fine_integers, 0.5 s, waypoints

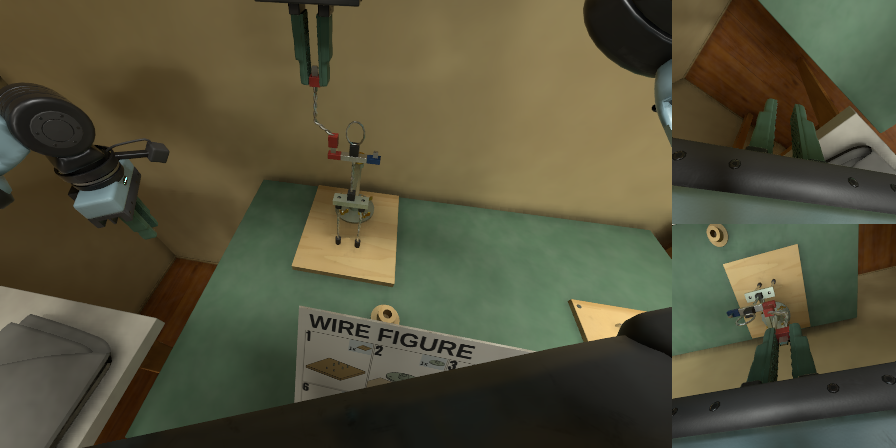R 559 -48 393, 0 0 -100, 35 94 0, 14. L 538 281 161, -1 0 -100, -99 -17 1, 17. Base. Head -10 52. Camera 202 -13 529, 61 -11 -79, -17 -98 0
55902,-4775,39309,-5650,-30853,-49,1375,53843,28094,16123,23963,-20232,-180,1701,0,0,0,-1736,9069

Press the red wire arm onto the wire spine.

55877,-4745,38361,-5653,-30851,-55,36,53842,28093,16154,23958,-20222,-193,1701,3,-3,-1,-1740,9069
